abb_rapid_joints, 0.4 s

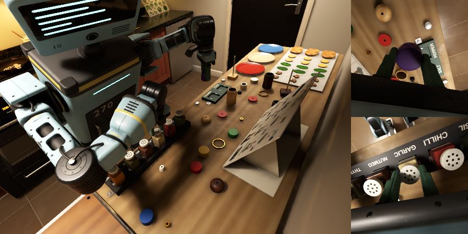R joints 107 9 -81 112 -84 96 -68, 318 34 947, -22 4 -98, 16 99 1, 34. L joints 125 84 -78 130 -76 105 -79, 344 379 1041, 1 0 -100, -79 61 -1, 44. Torso joints 413. Base. Camera 780 -323 1479, -53 56 -64, 77 62 -10
T_ROB_R: MoveAbsJ [106.8,9.4,-80.7,111.6,-83.8,95.5,-68.3], vmax, fine, tool0;
T_ROB_R: g_MoveTo 34.2;
T_ROB_L: MoveAbsJ [125.2,83.9,-78.3,130.3,-75.9,104.8,-79.1], vmax, fine, tool0;
T_ROB_L: g_MoveTo 43.7;
Set_torso [413.2];
Set_base [0.0,0.0,0.0];

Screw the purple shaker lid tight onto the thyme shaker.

T_ROB_R: MoveAbsJ [105.6,9.6,-82.0,111.4,-85.5,94.6,-68.9], vmax, fine, tool0;
T_ROB_R: g_MoveTo 26.1;
T_ROB_L: MoveAbsJ [125.1,83.8,-78.3,130.0,-76.0,104.8,-79.2], vmax, fine, tool0;
T_ROB_L: g_MoveTo 34.6;
